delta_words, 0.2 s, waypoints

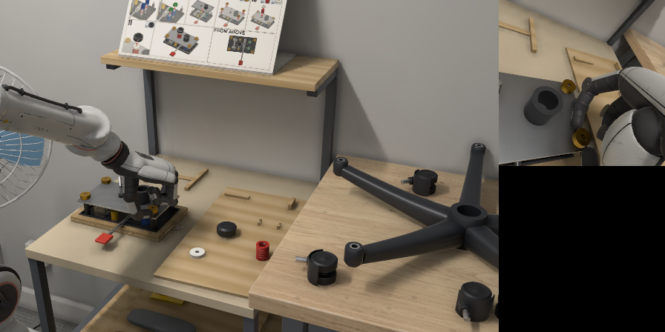R -220 727 1232, 4 100 2, 83 -4 55, 5, tips 8 47 154, 41 84 157, 9 63 98, -14 58 89, -31 57 79. Base. Camera 785, 0 44 90, 100 -1 0

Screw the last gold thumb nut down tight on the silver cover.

R right 0 close 5t505508499i496493498m500500500r500500500l500500500 B500500500
